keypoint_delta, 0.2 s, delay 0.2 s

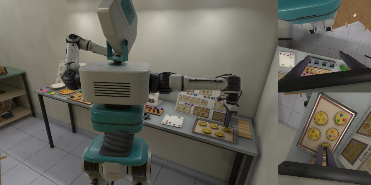R 603 635 986, 0 100 0, 16 0 99, 11. L -123 443 1077, 0 100 0, -99 0 10, 128. Base. Camera 688, 0 38 93, 100 -1 0

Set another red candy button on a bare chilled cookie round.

R500522501500500505499500496 L500500500 B500500500
